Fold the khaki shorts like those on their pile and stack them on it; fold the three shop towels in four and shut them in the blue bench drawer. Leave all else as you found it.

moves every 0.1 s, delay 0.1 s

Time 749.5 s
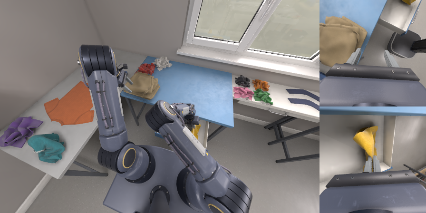C557 R566698328542590486585456471003e501594293 L451648383547588501502500400070e454556323

R490511503498500495500
R490511503498500495500
R490511502498500494500
R490512502498500494500
R490512502499500494500
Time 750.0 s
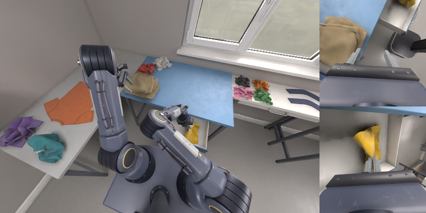C557 R560705330551584483580446473003e495606290 L451648383547588501502500400070e454556323

R490513503498500494500
R489513503498500494500
R490512502498500495500
R489511502499500495500e500514500
R490511502499500496500e504508505
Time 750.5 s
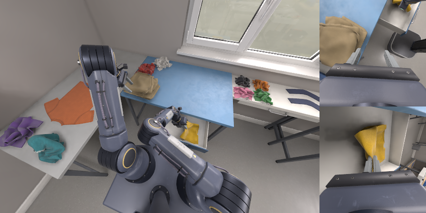C557 R555711332559578480574438475003e492616288 L451648383547588501502500400070e454556323

R490511503499500496500e506507507
R491510502498500496500e506507506
R491509502499500497500e504509504
R491508503499500497500e504511504
R491508502e504509504
